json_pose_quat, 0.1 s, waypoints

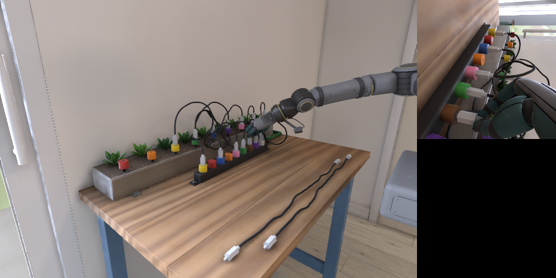R 614 19 89, 67 -21 -71, 35 94 5, 0, tips 12 32 105, 13 48 106, 5 37 62. Base. Camera 128 773 354, 65 -70 -30, -73 -68 -1
{"arm": {"position": [0.614, 0.019, 0.089], "rotation": [0.378, 0.172, 0.908, -0.046], "gripper": 0.000, "thumb": [0.012, 0.032, 0.105], "index": [0.013, 0.048, 0.106], "middle": [0.005, 0.037, 0.062]}, "base": [0.000, 0.000, 0.000]}

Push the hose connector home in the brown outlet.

{"arm": {"position": [0.615, 0.017, 0.084], "rotation": [0.378, 0.171, 0.909, -0.048], "thumb": [0.014, 0.042, 0.102], "index": [0.015, 0.038, 0.103], "middle": [0.005, 0.037, 0.058]}}
